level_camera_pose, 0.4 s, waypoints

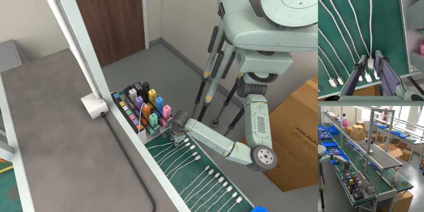R 100 908 387, 0 100 0, -29 0 96, 23. Base. Camera 928, 0 82 57, 100 0 0
R525727347500600500471500596023 B500500500

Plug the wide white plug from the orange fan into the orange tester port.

R525727347500600500471500596000
